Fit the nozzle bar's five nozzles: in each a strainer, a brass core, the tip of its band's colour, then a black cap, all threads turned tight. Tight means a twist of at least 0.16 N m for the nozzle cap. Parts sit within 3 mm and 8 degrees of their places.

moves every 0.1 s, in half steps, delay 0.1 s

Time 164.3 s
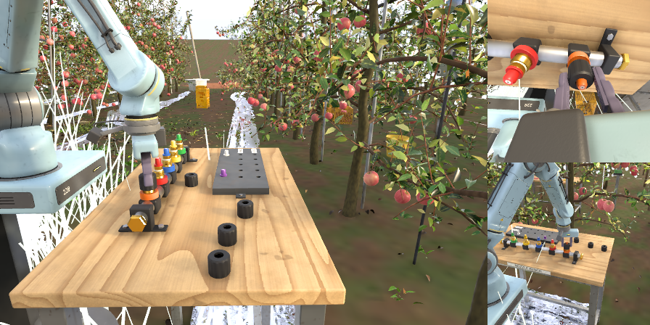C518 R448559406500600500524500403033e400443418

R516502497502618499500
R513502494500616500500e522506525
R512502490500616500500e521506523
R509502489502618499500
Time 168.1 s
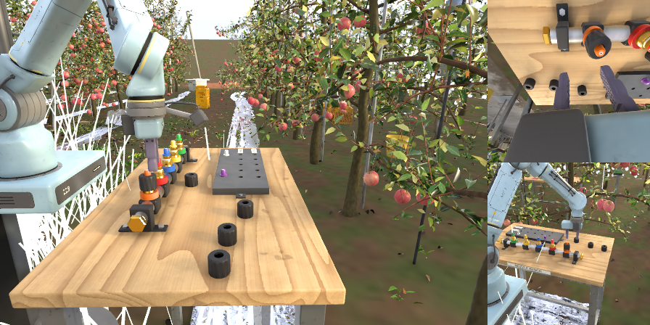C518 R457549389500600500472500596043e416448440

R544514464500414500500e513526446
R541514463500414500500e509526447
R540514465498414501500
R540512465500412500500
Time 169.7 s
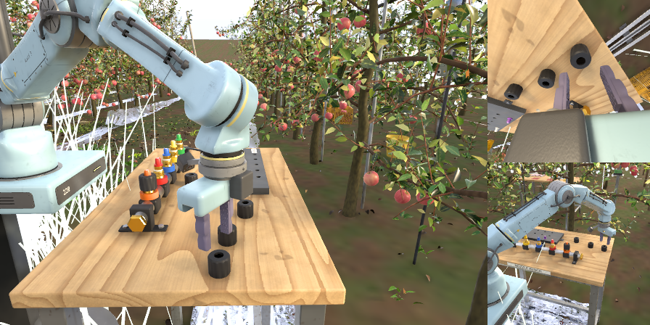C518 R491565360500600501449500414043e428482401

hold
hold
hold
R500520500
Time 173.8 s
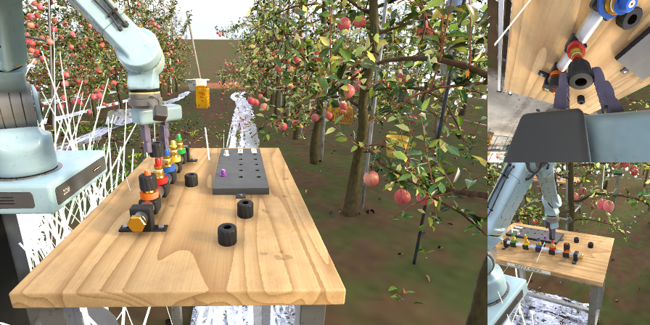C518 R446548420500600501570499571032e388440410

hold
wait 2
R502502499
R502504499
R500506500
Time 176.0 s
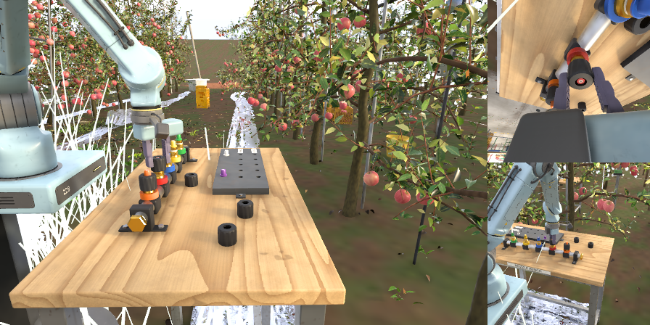C518 R447556420500600501570500571032e393444408

hold
hold
R501502502
R499498502
R499500502
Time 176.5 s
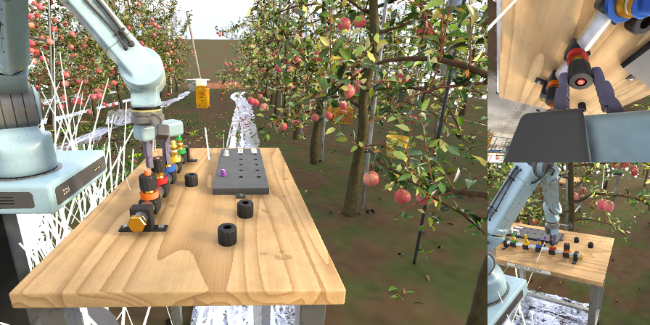C518 R447557420500600501570500571032e394444408

R501502502
R502504499
R502506499
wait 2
R502502499
R501498498
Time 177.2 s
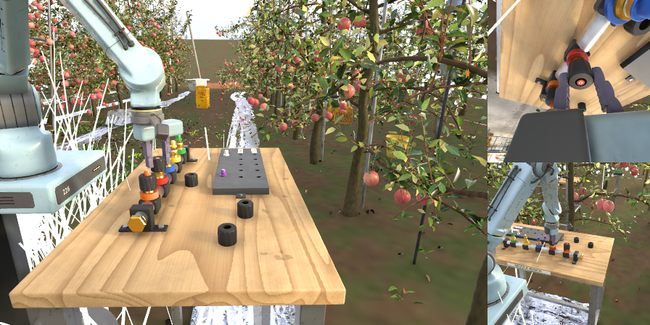C518 R446556420500600501570500571032e394444408

R501500498
R500502500
R500506500
R500506500
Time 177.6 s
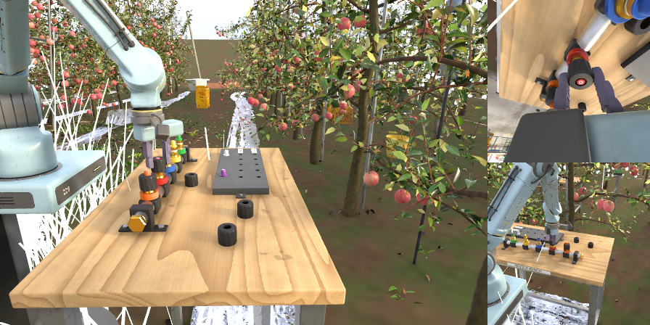C518 R447557420500600501570500571032e394444408

hold
hold
R499502504499530498500
R496502507499562498500
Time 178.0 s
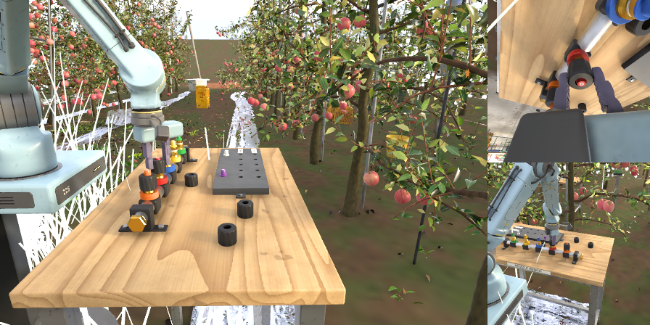C518 R446557420500600501572500569032e394444408

R495502512500588500500
R496502514500604500500
R498502515500612500500
R503502516500614500500
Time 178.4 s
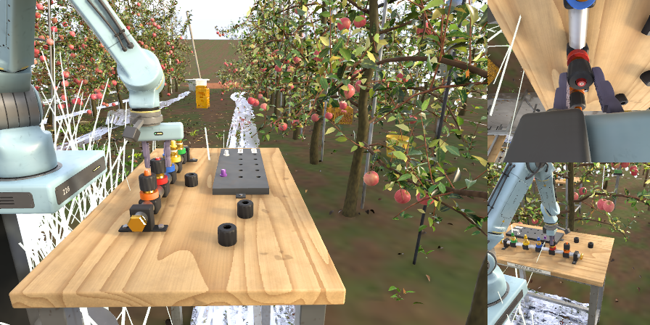C518 R445557422500600500600500508032e395442415

R505502515500614500500
R508502514500614500500
R510502514500616500500
R512502511500616500500
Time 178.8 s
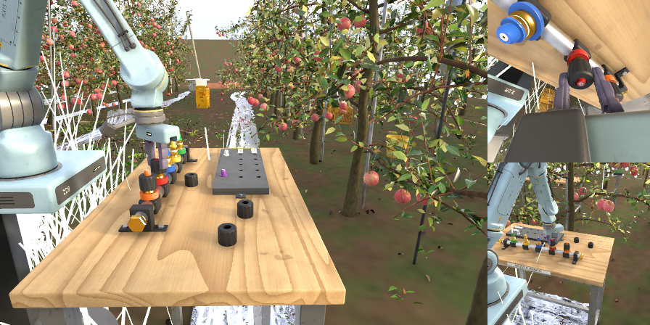C518 R446557426500600500572501431032e398439424

R514502506500614500500
R514502504500614500500
R515502502500614500500
R514502498500614500500
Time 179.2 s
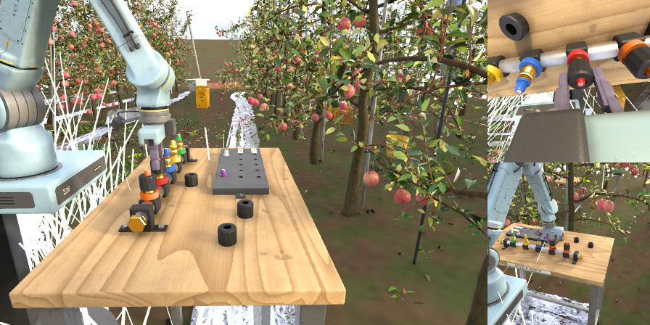C518 R449557427500600500496500400032e402439433

R513502496500616500500
R512502492500614500500
R510502491500614500500
R507502488500614500500
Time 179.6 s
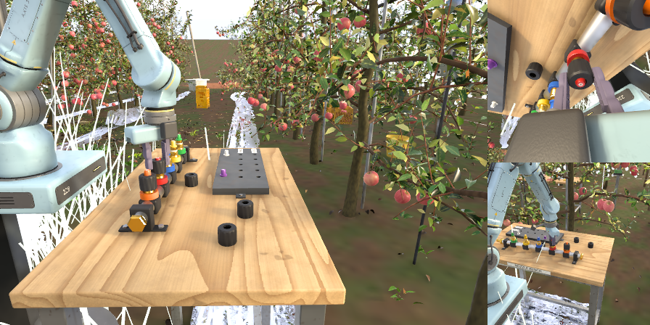C518 R452558425500600500422500438032e405440440

R504502486500614500500
R502502487500614500500
R498502486500614500500
R496502487500612500500
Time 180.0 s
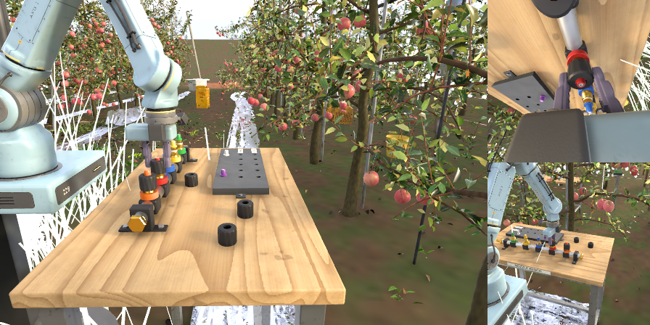C518 R453558422500600500402500518032e409442447

R492502488500614500500
R491502490500614500500e511508530
R488502493500614500500
R488502495500610500500
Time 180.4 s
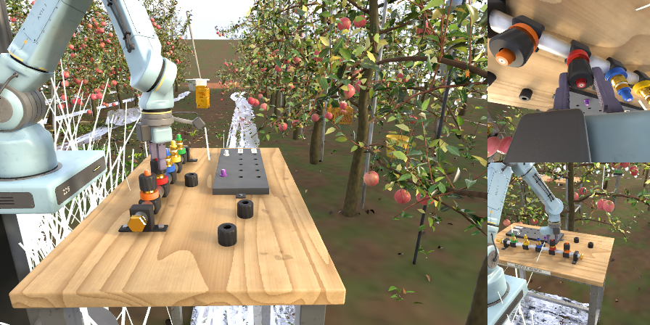C518 R451558419500600500448500586032e411443454

R489502499500594500500
R492502500500570500500
R496502501500540500500
hold
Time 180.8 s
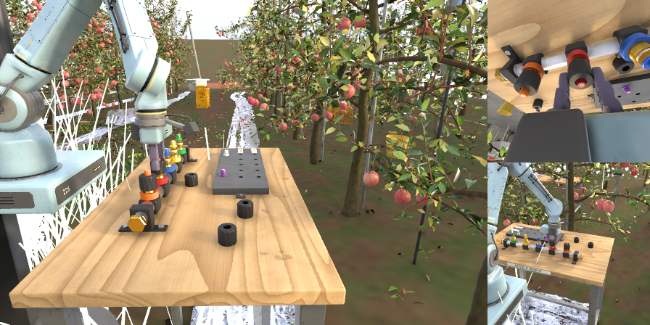C518 R449558419500600499508501600032e414445461

hold
R500500500500500500500
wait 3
R500500500500498500511
hold
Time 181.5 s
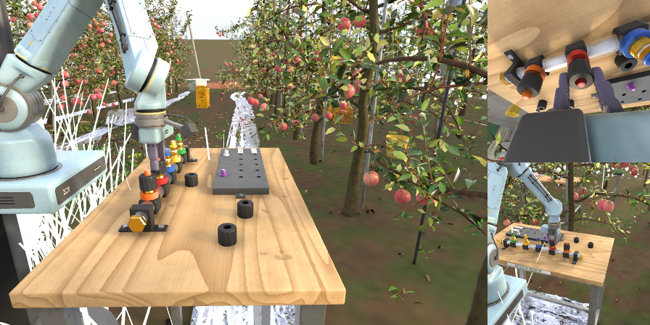C518 R449558419500600499511501599032e414446462

R500500500500500500500
hold
R500500500500498500500
R504500499500476500500
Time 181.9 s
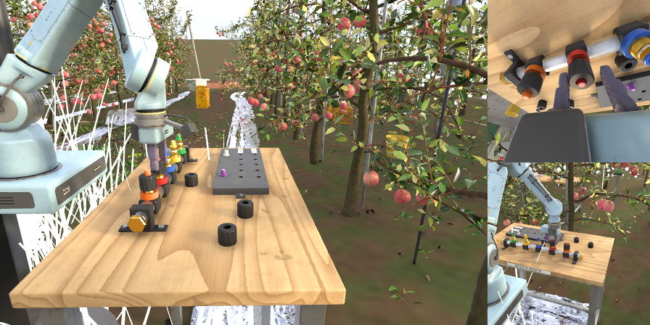C518 R449558418500600499511501599043e414446461

R510500497500448500500
R514500498500418500500
R516500504500398500500
R516500510500388500500
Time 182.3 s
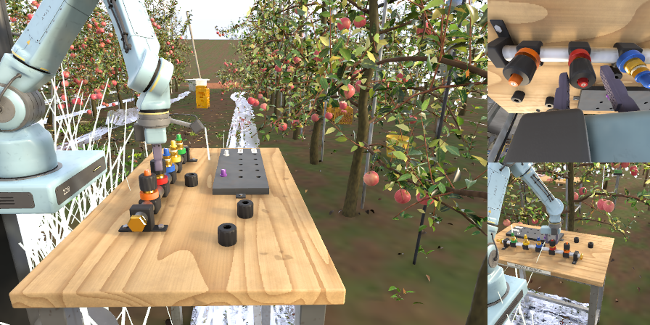C518 R451558418500600499465500594043e413445457

R514500512500386500500
R511500516500388500500
R507500517500386500500
R503500518500386500500
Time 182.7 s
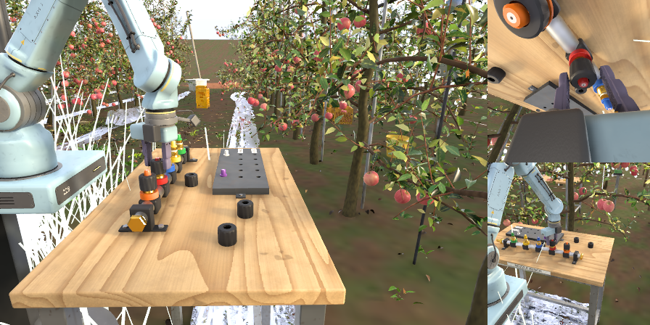C518 R454558421500600500407500536043e411443450

R499500519500386500500
R495500518500388500500
R493500517500386500500
R488500516500386500500
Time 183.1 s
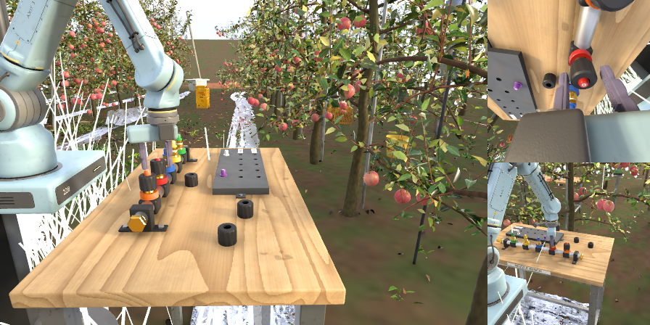C518 R453558425500600500412500453043e408441444

R485500513500386500500
R484500509498386501500
R483500505500388500500
R482500501500386500500e479496458
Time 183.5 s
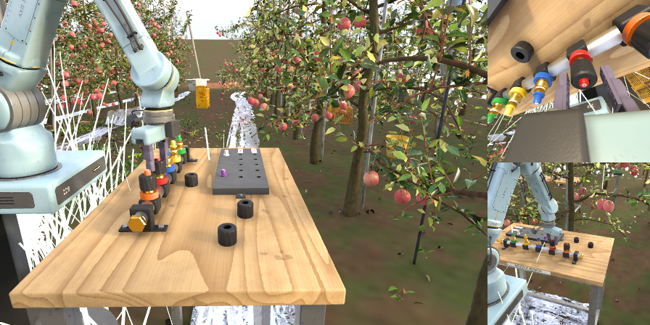C518 R450558428500600500478500402043e404440438

R480500496500388500500
R481500493500386500500
R483500491500386500500
R485500486500386500500
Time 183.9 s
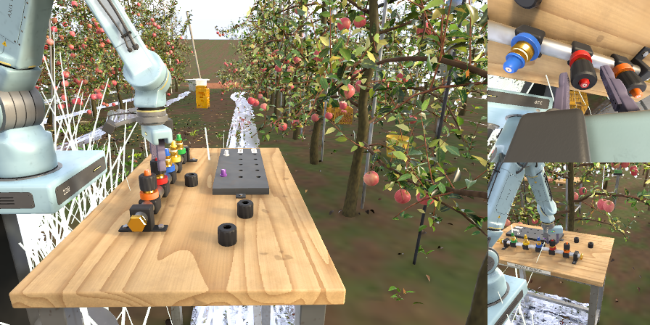C518 R446558427500600500559500419043e400439429

R489500483500386500500
R492500481500384500500
R496500480500384500500
R503500480500388500500
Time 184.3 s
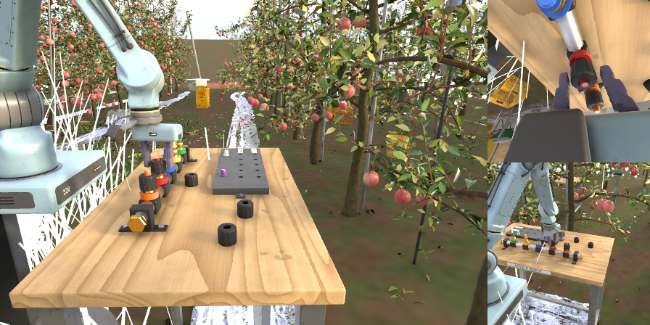C518 R444558423500600500600500492043e396440420

R507500481500390500500
R509500487500404500500
R510500493500424500500
R508502498500452500500
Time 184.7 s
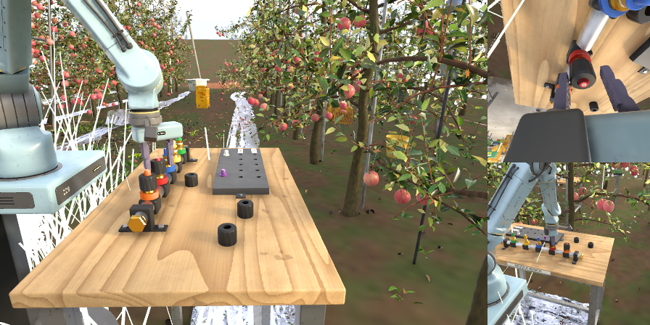C518 R445558420500600500578500563043e394443411

hold
R502500501
hold
R501500502500500500482
hold
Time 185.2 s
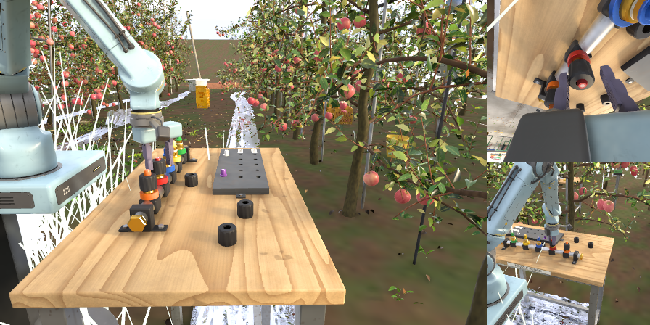C518 R446558420500600500568500574043e394444408

hold
hold
hold
R499500502502522499500
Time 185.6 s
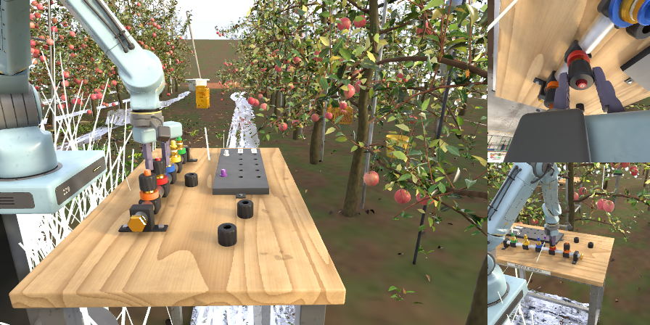C518 R446558420500600500568500574033e394444409

R497500505502550499490
R495500510500578500500
R496500514500602500500
R498500515502612499500
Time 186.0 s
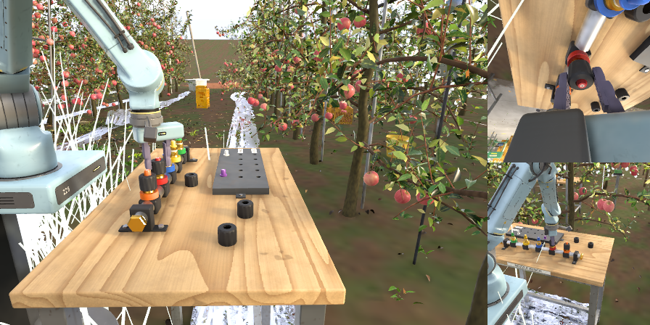C518 R445558421500600500588500547033e395443412

R501500516500614500500
R505500515500614500500
R506500515500614500500
R510500514500614500500
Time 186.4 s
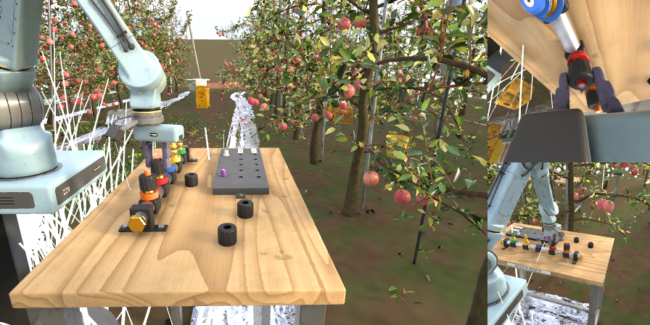C518 R445558424500600500594500465033e398440422

R512500511500616500500
R515500508500614500500
R516500506500614500500
R515500502499614498500
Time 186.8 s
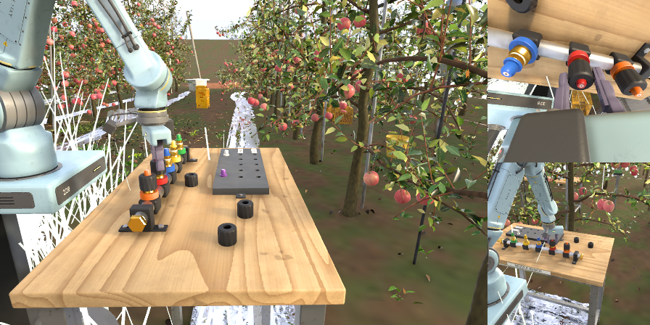C518 R448558427499600500535500406033e401439431

R516500499499614498500
R515500495500614500500
R514500492500614500500e516504525
R512500490500614500500
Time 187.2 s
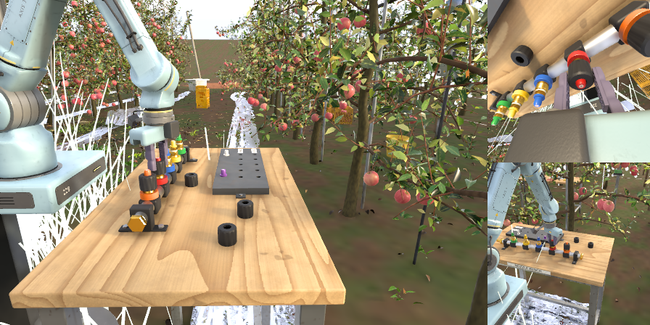C518 R451558426500600500452500412033e405440438

R509500487500614500500
R506500486500614500500
R504500484500614500500
R500500485500614500500
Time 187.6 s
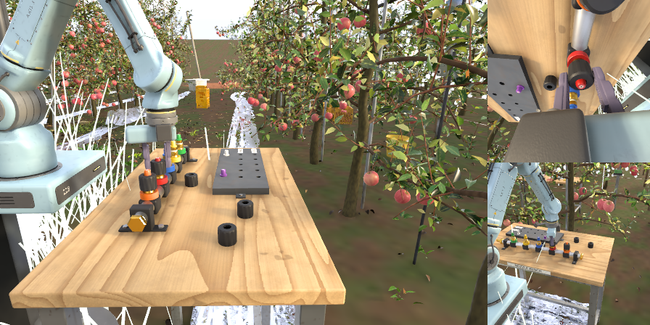C518 R453558424500600500402500479033e408441444

R496500487500614500500
R494500487500614500500
R490500488500614500500
R489500491500616500500
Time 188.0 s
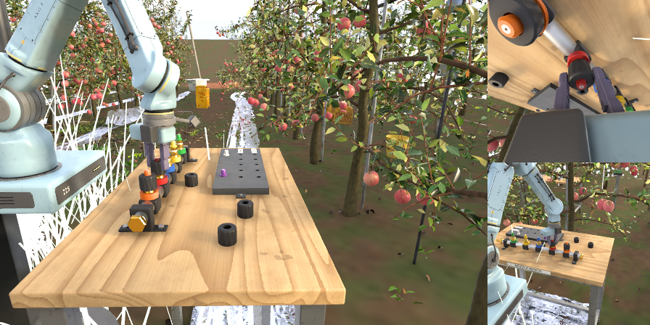C518 R452558420499600500420500560033e411443451

R486500494500614500500
R489500497499600498500
R489500499500580500500
R494500500500550500500
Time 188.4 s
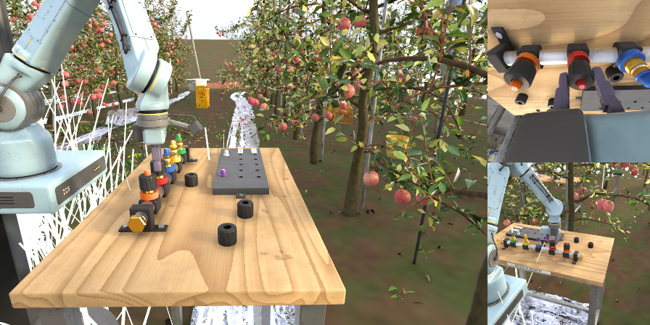C518 R449558419500600500489500599033e414445459

hold
hold
R502500499500500500511
hold
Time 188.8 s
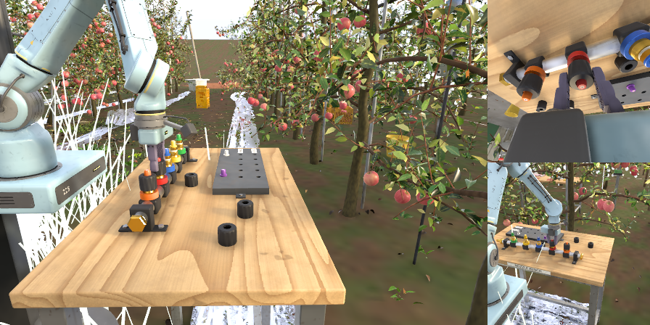C518 R449558419500600500511501599033e414446462

hold
hold
R501500502500498500500
R502500499500478500500
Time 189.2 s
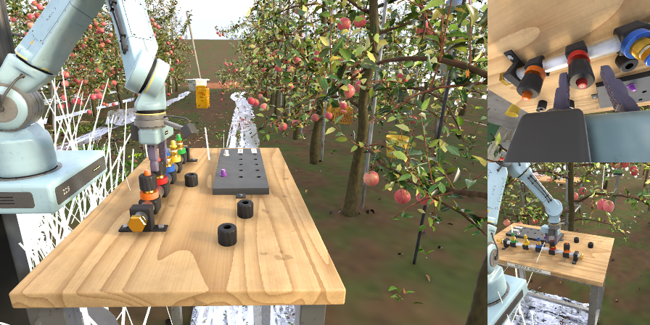C518 R449558418500600499511501599044e414446462

R507500496500450500500
R513500496500422500500
R517500501500398500500e487488456
R517500509500388500500
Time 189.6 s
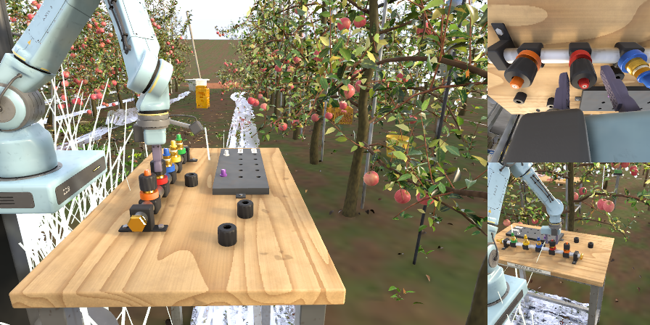C518 R451558418500600499468501595044e414445458

R516500512500386500500
R511500516500386500500
R507500517500386500500
R504500520500388500500
